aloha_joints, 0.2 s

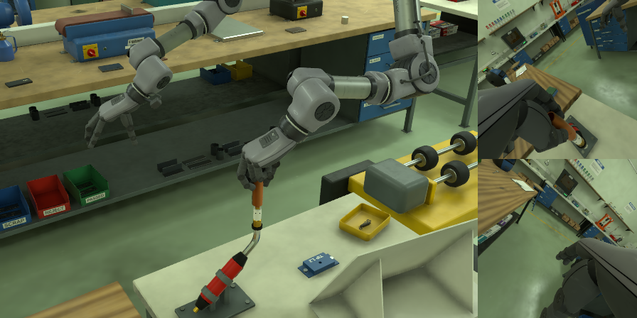R joints 50 -13 22 140 34 -139, 705 -47 1014, 14 -7 -99, 98 -15 15, 96, tips 15 -12 123, 26 105 124, 5 106 125, -16 106 122, -40 102 103. L joints 5 31 97 43 -63 -12, 508 399 1075, 1 -8 -100, -97 26 -3, 15, tips 15 -30 124, 22 -60 125, 5 -60 125, -12 -43 56, -28 -40 51. Torso joints 714. Camera 1009 1249 1685, -41 -77 -49, -88 47 0
[0.079, 0.541, 1.697, 0.756, -1.106, -0.201, 0.16, 0.015, -0.030, 0.124, 0.022, -0.060, 0.125, 0.005, -0.060, 0.125, -0.012, -0.043, 0.056, -0.028, -0.040, 0.051, 0.869, -0.223, 0.387, 2.438, 0.599, -2.432, 1.00, 0.015, -0.012, 0.123, 0.026, 0.105, 0.124, 0.005, 0.106, 0.125, -0.016, 0.106, 0.122, -0.040, 0.102, 0.103, 0.714]

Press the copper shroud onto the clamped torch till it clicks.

[0.080, 0.522, 1.663, 0.749, -1.082, -0.229, 0.01, 0.018, -0.052, 0.117, 0.021, -0.049, 0.121, 0.005, -0.050, 0.121, -0.012, -0.042, 0.056, -0.027, -0.040, 0.051, 0.871, -0.223, 0.384, 2.437, 0.598, -2.430, 1.00, 0.015, -0.012, 0.123, 0.026, 0.105, 0.124, 0.005, 0.106, 0.125, -0.016, 0.106, 0.122, -0.040, 0.102, 0.103, 0.714]
